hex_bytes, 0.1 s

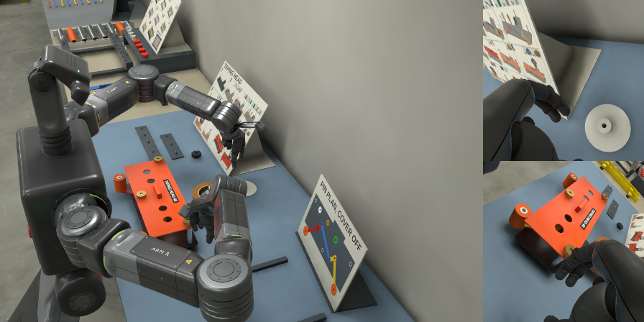R -94 880 966, 0 100 0, -53 0 85, 44, tips 15 17 124, 24 76 125, 6 76 125, -10 40 66, -22 39 59. L -11 918 1368, -3 100 -9, -21 -9 -97, 54, tips 15 -13 125, 24 -81 125, 7 -81 125, -10 -41 63, -22 -40 58. Base. Camera 1063, 0 56 83, 100 -1 0

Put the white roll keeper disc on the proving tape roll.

8008008008008008008AD80080080080080080080080080080080080080080080083F7B28C483C80785070A800800800800800800800800800800800800800800800800800800
